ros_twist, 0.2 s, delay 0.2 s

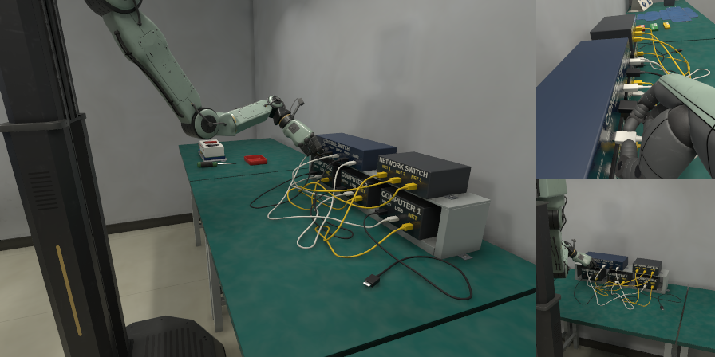R 720 121 949, 65 -4 -76, -14 -99 -7, 1, tips 18 42 127, 24 71 131, 8 54 76, -13 52 68. Base. Camera 181 -923 1211, 28 91 -30, 95 -30 -2

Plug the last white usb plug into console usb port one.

twist: {linear: {x: 0.004, y: 0.001, z: 0.001}, angular: {x: -0.03, y: 0.10, z: -0.03}}
gripper: {position: 0.000}
thumb: {thumb_x: 0.000, thumb_y: 0.000, thumb_z: 0.000}
index: {index_x: 0.000, index_y: 0.000, index_z: 0.000}
middle: {middle_x: 0.000, middle_y: 0.000, middle_z: 0.000}
ring: {ring_x: 0.000, ring_y: 0.000, ring_z: 0.000}
cmd_vel: {linear: {x: 0.000, y: 0.000}, angular: {z: 0.00}}
